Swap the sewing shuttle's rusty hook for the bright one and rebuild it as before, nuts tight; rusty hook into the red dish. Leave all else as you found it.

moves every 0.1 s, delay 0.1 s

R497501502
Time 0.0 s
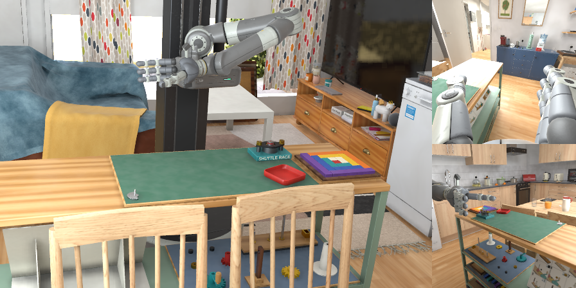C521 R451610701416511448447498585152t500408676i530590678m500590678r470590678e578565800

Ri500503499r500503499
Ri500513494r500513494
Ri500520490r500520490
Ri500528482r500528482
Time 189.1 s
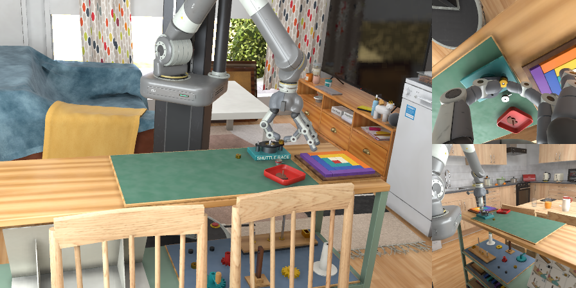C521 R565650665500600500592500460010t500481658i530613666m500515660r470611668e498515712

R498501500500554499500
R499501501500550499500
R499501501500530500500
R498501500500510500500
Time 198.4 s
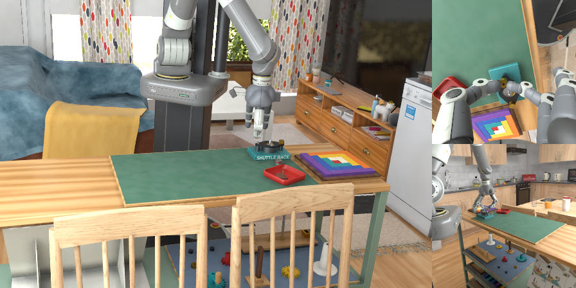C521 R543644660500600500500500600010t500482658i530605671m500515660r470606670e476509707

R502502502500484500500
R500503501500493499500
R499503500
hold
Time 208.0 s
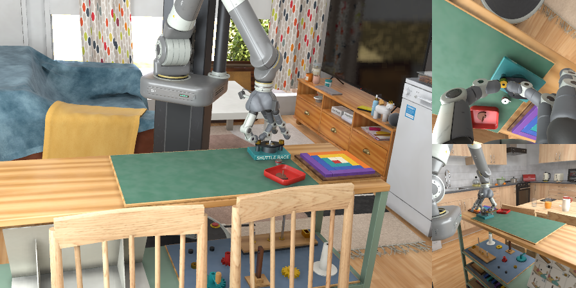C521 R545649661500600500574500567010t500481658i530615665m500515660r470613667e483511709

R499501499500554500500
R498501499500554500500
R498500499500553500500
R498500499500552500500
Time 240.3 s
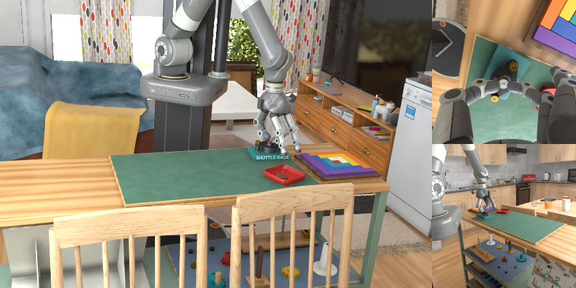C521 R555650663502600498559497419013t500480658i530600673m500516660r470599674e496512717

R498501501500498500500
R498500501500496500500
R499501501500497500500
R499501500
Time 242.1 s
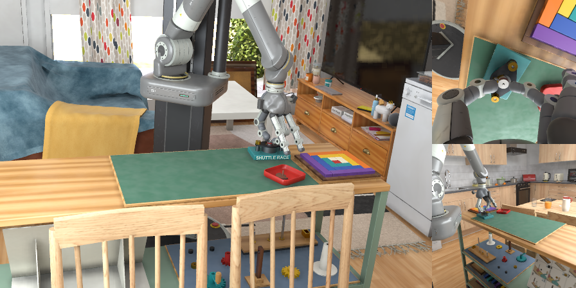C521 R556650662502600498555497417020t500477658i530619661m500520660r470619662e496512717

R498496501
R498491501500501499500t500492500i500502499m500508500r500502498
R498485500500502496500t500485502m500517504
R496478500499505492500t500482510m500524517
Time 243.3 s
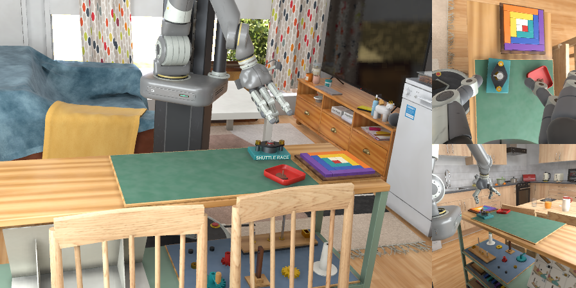C521 R552627663545589494522483404090t500442676i530625657m500555678r470625657e469500731

R492503501507510481500
R491503501508510480500
R491503502507508481500
R492503501506507484500
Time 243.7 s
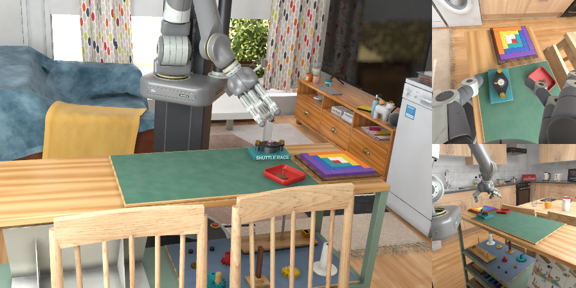C521 R550625663570571493500491400089t500443676i530625657m500555678r470625657e466500727

R495502500505505488500
R496501500503502492500
R497501501502501496500
hold
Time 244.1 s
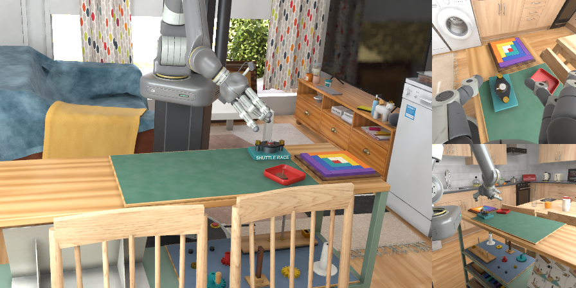C521 R548626663581558493491499400089t500443676i530625657m500555678r470625657e464502720

hold
hold
hold
hold
hold
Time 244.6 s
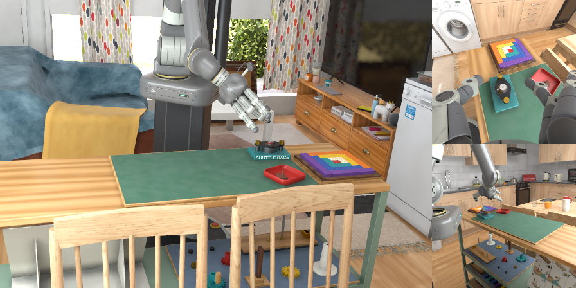C521 R548626663582557493491501400089t500443676i530625657m500555678r470625657e464503719

hold
hold
hold
hold
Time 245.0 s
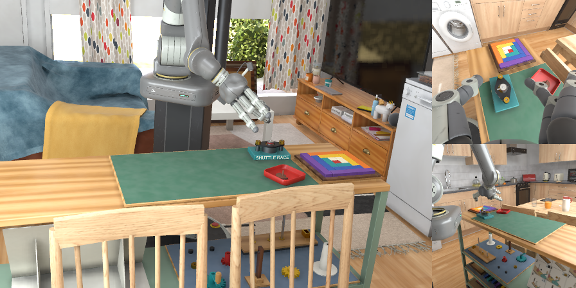C521 R548626663582557493491500400089t500443676i530625657m500555678r470625657e464502719

hold
hold
hold
hold
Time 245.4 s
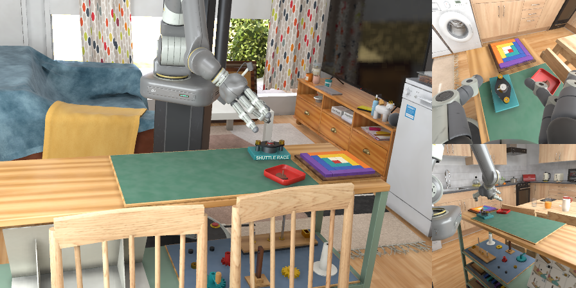C521 R548626663582557493491500400089t500443676i530625657m500555678r470625657e464502719

done
